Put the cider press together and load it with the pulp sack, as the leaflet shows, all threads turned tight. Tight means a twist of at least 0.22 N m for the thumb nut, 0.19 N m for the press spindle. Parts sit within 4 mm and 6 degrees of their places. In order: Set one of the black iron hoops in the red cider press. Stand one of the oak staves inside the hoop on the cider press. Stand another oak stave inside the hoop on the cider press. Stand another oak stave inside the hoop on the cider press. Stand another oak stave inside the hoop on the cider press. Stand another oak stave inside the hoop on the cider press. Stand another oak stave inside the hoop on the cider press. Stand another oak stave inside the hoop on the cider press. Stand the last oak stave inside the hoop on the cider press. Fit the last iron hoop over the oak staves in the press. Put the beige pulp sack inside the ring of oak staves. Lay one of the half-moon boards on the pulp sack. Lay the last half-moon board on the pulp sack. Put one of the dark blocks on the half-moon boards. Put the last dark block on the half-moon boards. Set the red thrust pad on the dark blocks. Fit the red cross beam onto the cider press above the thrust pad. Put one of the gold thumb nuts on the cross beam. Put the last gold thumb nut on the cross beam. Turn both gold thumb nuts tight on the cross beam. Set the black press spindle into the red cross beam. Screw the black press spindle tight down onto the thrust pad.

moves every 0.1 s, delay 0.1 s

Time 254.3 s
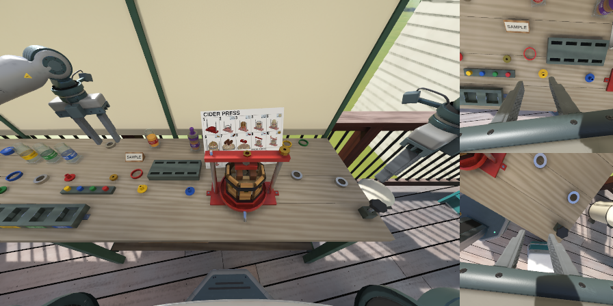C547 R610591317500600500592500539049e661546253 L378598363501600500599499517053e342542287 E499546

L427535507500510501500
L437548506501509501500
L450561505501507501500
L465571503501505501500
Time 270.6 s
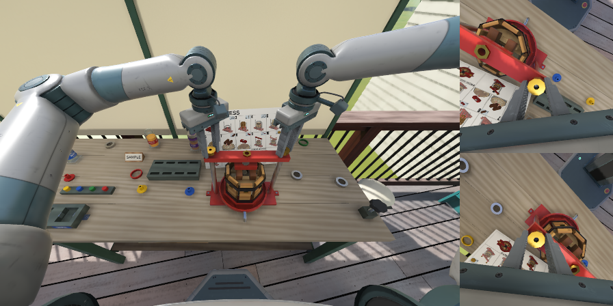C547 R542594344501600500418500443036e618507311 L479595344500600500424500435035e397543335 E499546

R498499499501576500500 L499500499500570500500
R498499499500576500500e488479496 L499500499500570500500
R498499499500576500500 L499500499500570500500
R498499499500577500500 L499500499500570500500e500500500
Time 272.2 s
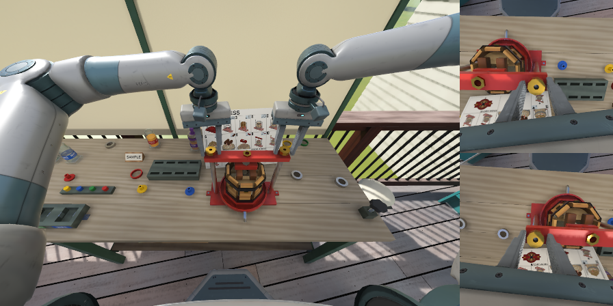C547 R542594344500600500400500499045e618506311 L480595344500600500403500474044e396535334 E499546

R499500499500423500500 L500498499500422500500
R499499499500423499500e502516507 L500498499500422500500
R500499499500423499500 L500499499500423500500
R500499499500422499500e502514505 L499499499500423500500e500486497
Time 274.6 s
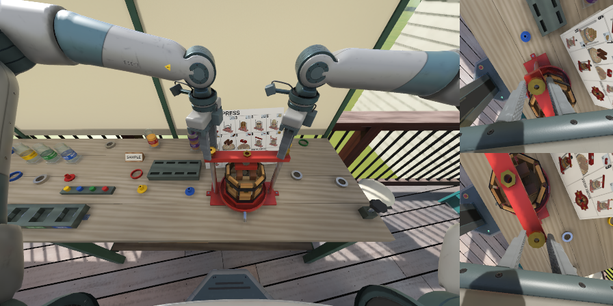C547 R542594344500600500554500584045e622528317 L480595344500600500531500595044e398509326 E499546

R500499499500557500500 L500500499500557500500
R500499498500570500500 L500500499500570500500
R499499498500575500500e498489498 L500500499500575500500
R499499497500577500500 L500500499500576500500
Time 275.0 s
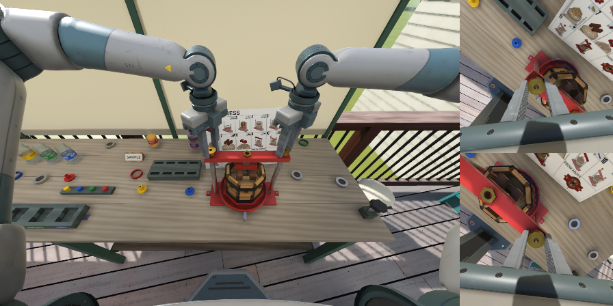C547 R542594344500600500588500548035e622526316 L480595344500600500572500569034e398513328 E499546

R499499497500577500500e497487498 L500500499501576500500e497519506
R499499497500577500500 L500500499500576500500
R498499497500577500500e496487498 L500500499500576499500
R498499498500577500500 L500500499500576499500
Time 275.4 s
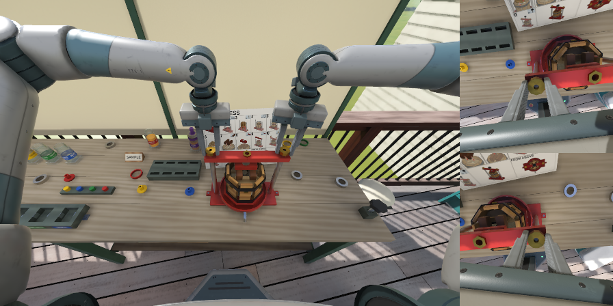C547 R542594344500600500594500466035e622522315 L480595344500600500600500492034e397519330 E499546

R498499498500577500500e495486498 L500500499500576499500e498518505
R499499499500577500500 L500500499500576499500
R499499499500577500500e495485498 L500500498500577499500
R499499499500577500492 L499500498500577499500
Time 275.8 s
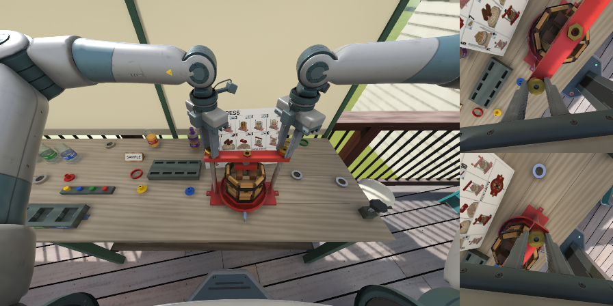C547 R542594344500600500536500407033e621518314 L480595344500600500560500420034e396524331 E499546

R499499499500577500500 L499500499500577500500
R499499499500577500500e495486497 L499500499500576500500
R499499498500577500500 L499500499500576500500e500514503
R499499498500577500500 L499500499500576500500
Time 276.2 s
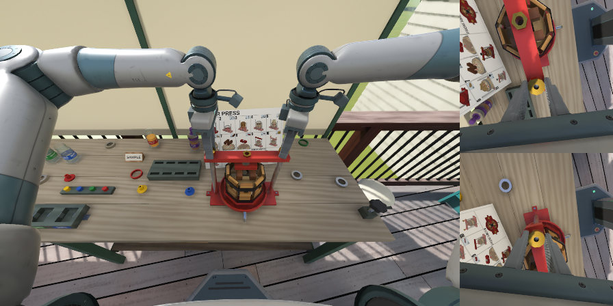C547 R542595344500600500453500412033e620514313 L480595344500600500479500402034e396530333 E499546

R499499498500577500500e493484497 L499500499500576500500
R499499498500577500500 L499500499500576500500
R499499498500577500500e492483497 L499500499500576500500
R499499498500578500500 L499500499500577500500
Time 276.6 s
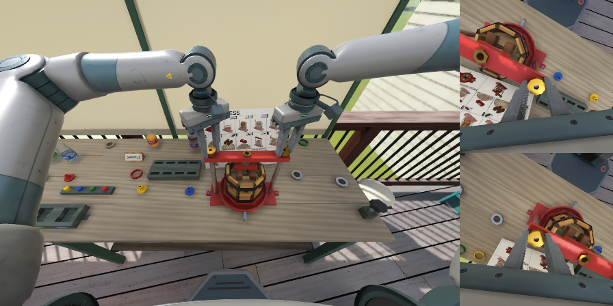C547 R542595344500600500403500478033e618508312 L480595344500600500413500450034e396534333 E499546

R499499498500578500500e490482496 L500500499500577500500
R498499498500577500500 L500500499500577500500
R498499498500577500500e488480496 L500500499500576500500e502511502
R498499498500577500500 L500500499500576500500
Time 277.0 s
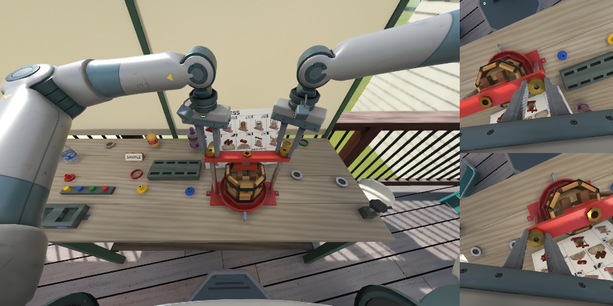C547 R542595344500600500420500560033e616502310 L480595344500600500406500533034e396538334 E499546

R498499498500552500500 L500500499500551499500
R498499498500506500500e497499501 L500500499500506499500
R498499498500462500511 L500500499500463499510
R498499498500436500500 L499500499500436500500
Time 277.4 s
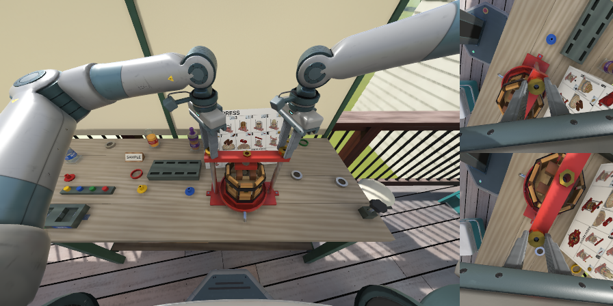C547 R542595344500600500469500595033e614497308 L480595344500600500441500581034e397540335 E499546

R498499498500425500500e508521508 L499499498500426500500e499489498
R499499499500423500500 L499498498500423500500
R500499499500423500500 L500498499500423500500
R500499499500423500500e506519507 L500499499500423500500e499488498
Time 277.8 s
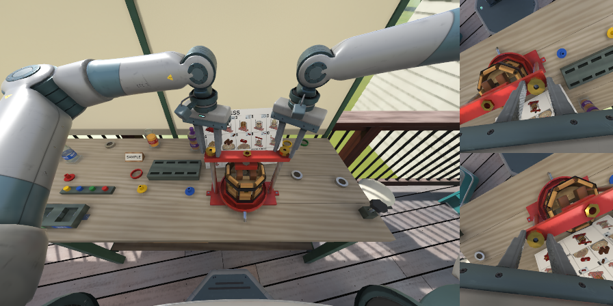C547 R542594344500600500413500548044e617503310 L480595344500600500402500519044e396537334 E499546

R500499499500423500500 L500499499500423500500
R500499499500423500500 L499499499500423500500
R500499499500423500500e504517507 L499500498500423500500e500487496
R499500499500423500500 L499499499500422500500
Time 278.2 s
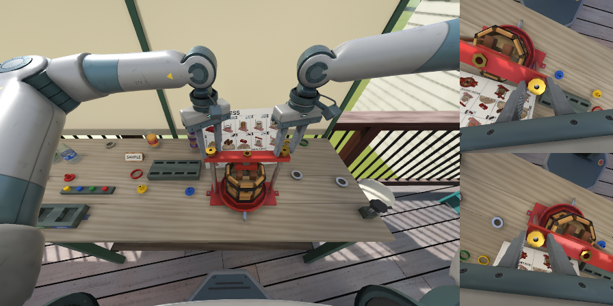C547 R542594344500600500406500466044e619509312 L480595344500600500421500439044e396533333 E499546

R499499499500422500500 L500499499500422500500
R499500499500422500500e502516506 L499499499500422500500
R500499499500423500500 L500499499500423500500
R500499499501423500500 L499499498500423500500e500485496
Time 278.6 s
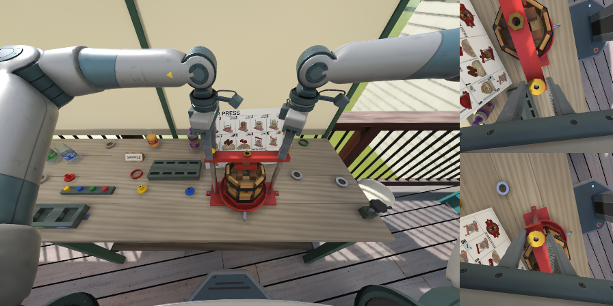C547 R542595344500600499465499406044e621515313 L480595344500600500496500400044e396529332 E499546

R499499499501423500500 L500499499501423500500
R499499499501423500500e501514505 L499499498501423500500
R499499499500423500500 L500499498500423500500
R499499499500423500500e499512505 L499499499500423500500
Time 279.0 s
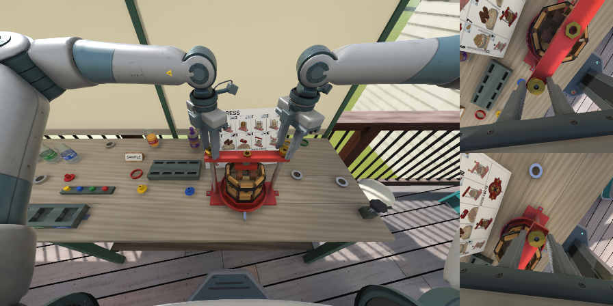C547 R542595344500600500548500412044e622519315 L480595344500600500573500431044e396523331 E499546

R500500498500422500500 L499499499500423500500
R499499499500422500500e500512504 L499499499500423500500e503482495
R500500498500423500500 L499499499500422500500
R499499499501423500500e500512504 L500499499500422500500
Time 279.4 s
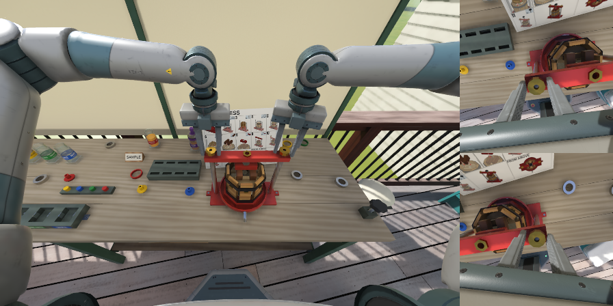C547 R542595344500600500598500479044e622523316 L480595344500600500600500510044e397518330 E499546

R499499499500423500500 L500499499500423500500
R500499499500423500500e499511504 L500499499500423500500
R500499499500436500500 L499499499500436500500
R500499499500458500500 L499499499500458500500
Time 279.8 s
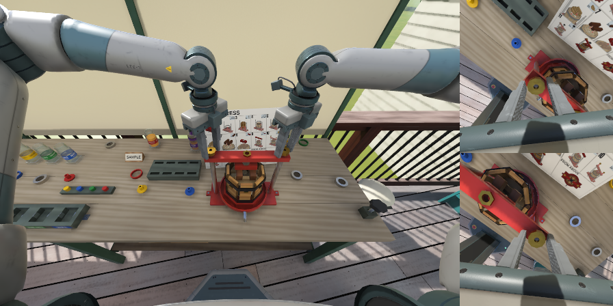C547 R542594344500600500580500560044e622527317 L480595344500600500557500582044e398512328 E499546

hold
R499499499
hold
hold
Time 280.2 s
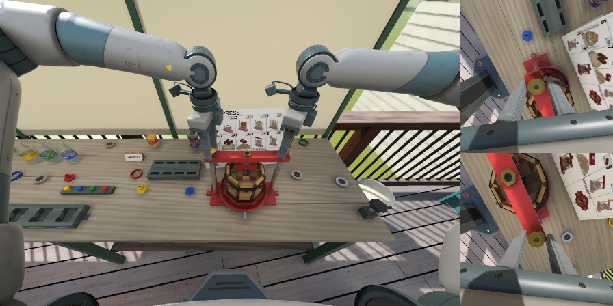C547 R542594344500600500553500585044e622529317 L480595344500600500524500597044e398509327 E499546

R499499498500524500481 L499499498501524500481
R499499498500548500500e499493499 L500499498501548500500
R499499498500568500500 L500500499501568500500
R499499498500575500500e498488498 L500500499500574500500e497519507
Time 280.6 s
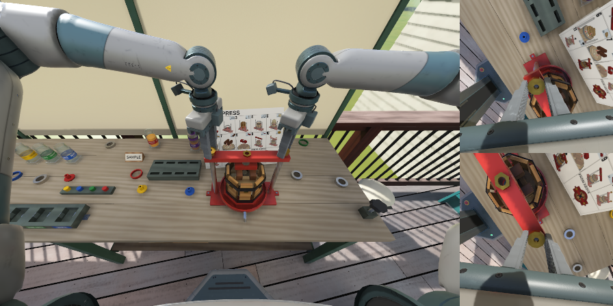C547 R542595344500600500568500573035e622528317 L480595344500600500543500590035e398511327 E499546

R499499498500576500500 L500500499500577500500
R499499498500577500500e497488498 L500500499500577500500
R499499498500577500500 L500500499500578500500
R499499498500578500500e496487498 L500500499500578500500
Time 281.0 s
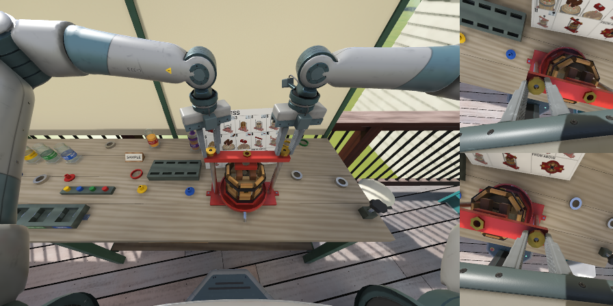C547 R542595344500600500600500498035e622524316 L480595344500600500596500529035e397516329 E499546

R498499498500578500500 L500500499500578500500
R498499498500577500500 L500500499500577500500
R498499498500577500500e495487499 L500500499500577500500e499517505
R498499498500577500500 L500500499500577500500
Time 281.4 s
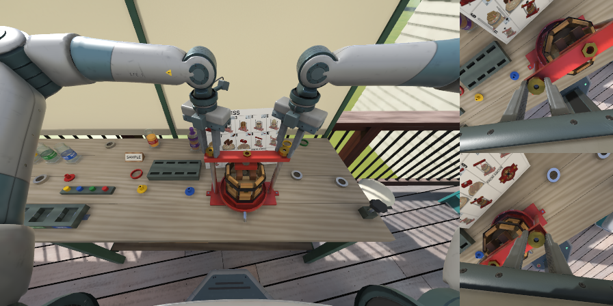C547 R542595344500600500564500423035e622520315 L480595344500600500585500447035e396523331 E499546

R498499498500578500500e494485498 L500500498500578500500
R498499498500578500500 L500500498500578500500
R498499498500577500500e493485498 L500500498500578500500
R498499499500577500500 L500500498500578500500
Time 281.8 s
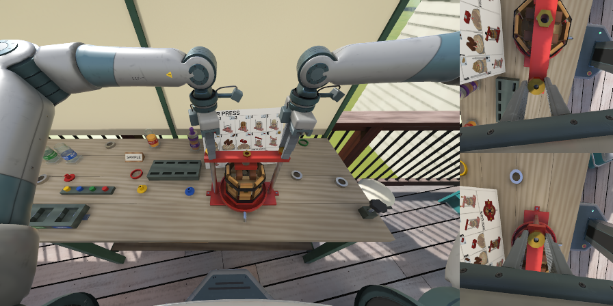C547 R542595344500600500494500400035e621516313 L480595344500600500526500403035e396528332 E499546

R498499499500577500500e493484498 L500500498500578500500e500514503
R498499499500578500500 L500500498500578500500
R498499499500578500500e492483497 L500500498500578500500
R498499499500578500500 L500500498499578500500
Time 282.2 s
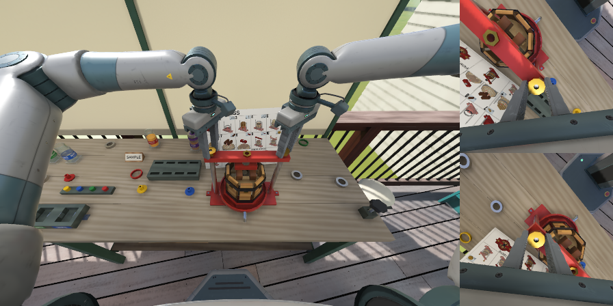C547 R542595344500600500415500448035e620511312 L480595344500600501435500424035e396532333 E499546

R498499499500577500500 L500500498499577500500
R499499499500577500500e491482497 L500500498499577500500e501513503
R499499499500577500500 L500500498500577500500
R499499499500577500500 L500500498500578500500
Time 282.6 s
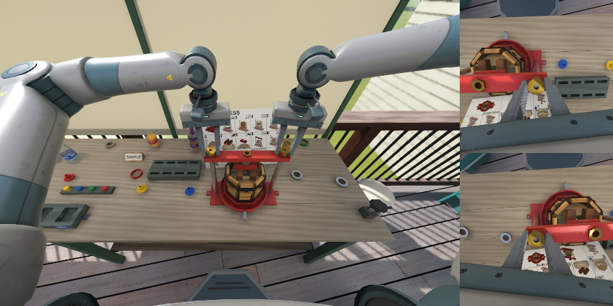C547 R542595344500600500405500531035e617505311 L480595344500600500400500499035e396536334 E499546

R499499499500578500500e488480496 L500500498500578500500
R499499499500570500500 L500500498500570500500
R499499499500530500500 L500500498500530500500
R499499499500483500510 L500499498500484500510e501498500
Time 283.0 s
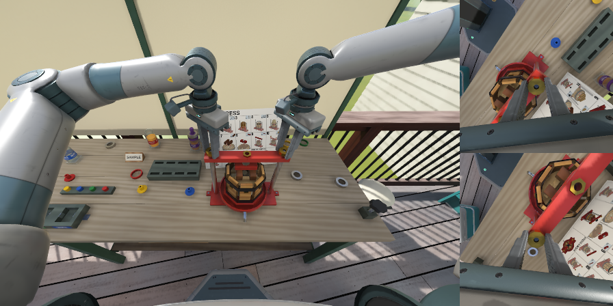C547 R542595344500600500460500592035e615499309 L480595344500600500433500574035e396540335 E499546

R499499499500447500509 L500499499500447500509
R500499499500430500500e507520507 L499499499500430500500
R500499499500424500500 L499499499500424500500
R500499499500423500500e506519507 L499499499500423500500e498488498
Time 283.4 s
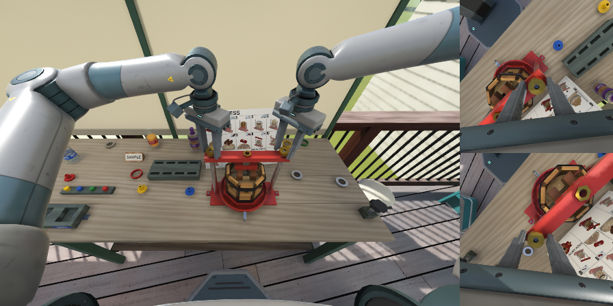C547 R542595344500600500433500574044e616502310 L480595344500600500413500549044e396539335 E499546

R500499499500423500500 L499499499500423500500
R500499499500423500500e505518507 L500499499500423500500
R499500499500423500500 L499499499500423500500
R499499499500423500500e504517506 L500499499500423499500
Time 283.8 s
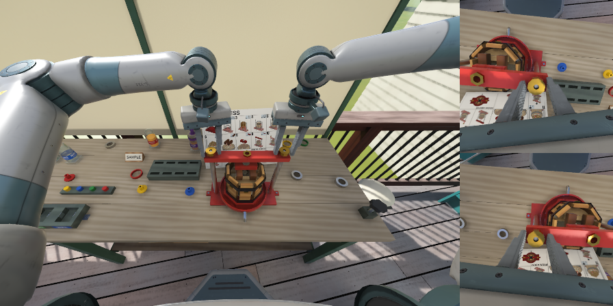C547 R542595344500600500400500498044e618508312 L480595344500600500406500467044e396535334 E499546

R499500498501423500500 L499500499500423499500e500488497
R500499499501422500500 L499499499500423500500
R500499498500422500500e503515505 L500499498500422500500
R500499499500423500500 L500499498500422500500
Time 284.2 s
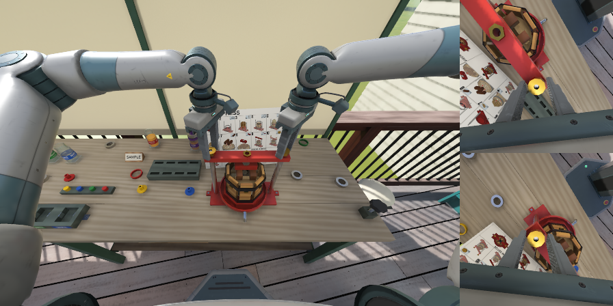C547 R542595344500600500436500423044e620513313 L480595344500600500463500407044e396531333 E499546

R499499499500423500500 L500499498500423500500
R499500499500423500500e501515505 L499499499500423500500e500485497
R499499499501423500500 L499499499501423500500
R499499499501423500500 L499499499501423500500
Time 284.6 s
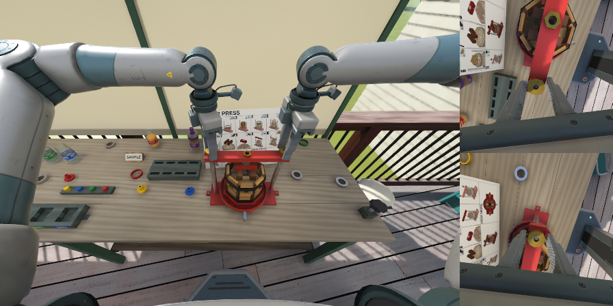C547 R542595344500600500506500400044e621518314 L480595344500600500537500407044e396526332 E499546

R499499498500423500500e500513505 L500499498500423500500
R500499498500423500500 L500499499500423500500
R500499499500422500500e500511504 L499499499500422500500e503483495
R500499499500422500500 L499499499500422500500
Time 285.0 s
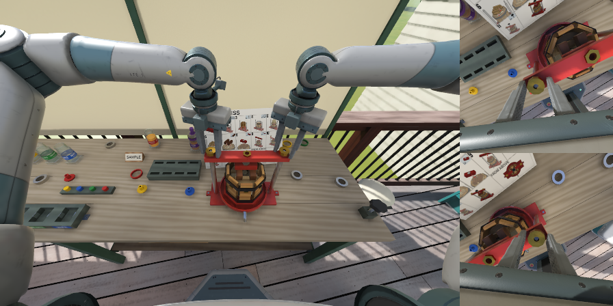C547 R542595344500600500586500448044e622522315 L480595344500600500597500478044e396521330 E499546

R499499499501422500500 L499499499500422500500
R499499499500423500500e501512504 L499499499500423500500
R499500499500423500500 L499499499501423500500
R499499499500427500500 L500499499500427500500e506480494
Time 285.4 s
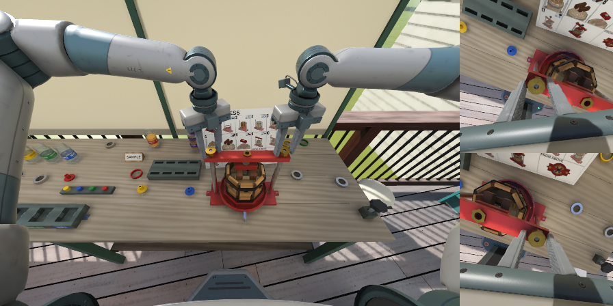C547 R542595344500600500595500532044e622526316 L480595344500600500580500560044e397515329 E499546

R499500499500447500500 L499499498500447500500
R500499499500470500500 L500499499500470500500
hold
hold
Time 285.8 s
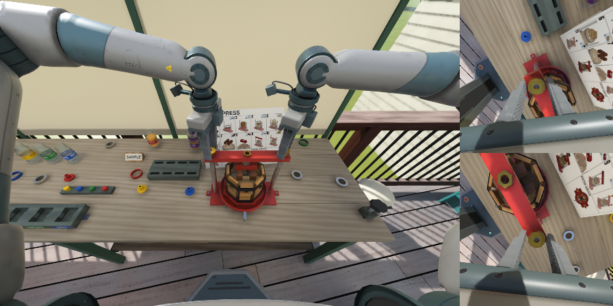C547 R542595344500600500558500581044e622529317 L480595344500600500530500595044e398509327 E499546

L499499499500499500500
hold
hold
R499499498501524500481e500495499 L499499499500524500481
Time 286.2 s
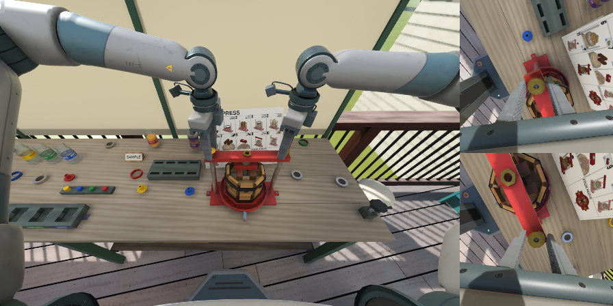C547 R542595344500600500553500585044e623529317 L480595344500600500524500597044e399509327 E499546

R499499498501548500500 L499500499500548500500
R499499498500567500500e498488498 L499500499500568500500
R499499498500574500500 L499500499500575500500
R499499498500577500500 L499500499500577500500
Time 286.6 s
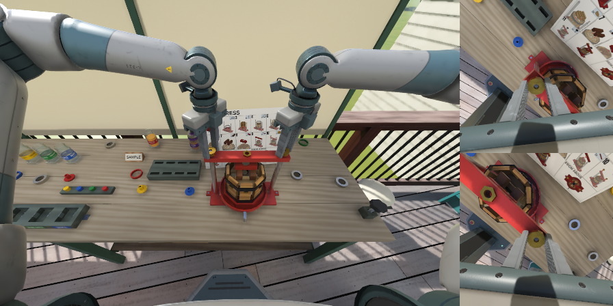C547 R542595344500600500587500549036e623527316 L480595344500600500568500574035e398512328 E499546

R499499498500577500500e496489499 L499500499500577500500
R499499498500578500500 L500500499500577500500
R499499498500578500500e497487498 L500500499500577500500e498518505
R499499498500577500500 L500500499500577500500
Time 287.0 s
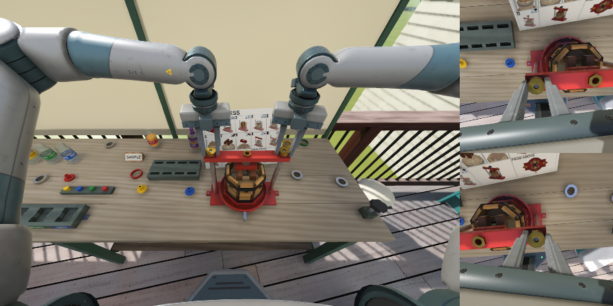C547 R542595344500600500594500466036e622523316 L480595344500600500600500497035e397519330 E499546

R499499498500577500500e496487498 L500500499500577500500
R498499498500577500500 L500500499500578500500
R498499498500577500500e496486498 L500500499500578500500
R498499498500577500500 L500500499500578500500
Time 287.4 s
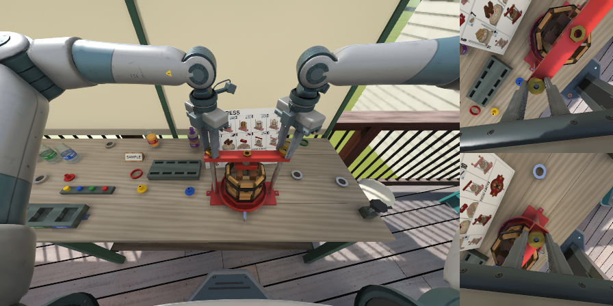C547 R542595344500600500536500407036e622519314 L480595344500600500563500423035e396524331 E499546

R498499498500577500500 L500500499500577500500e500515504
R498499498500578500500 L500500498500577500500
R498499499500578500500e495486498 L500500498500577500500
R498499499500578500500 L500500498500578500500
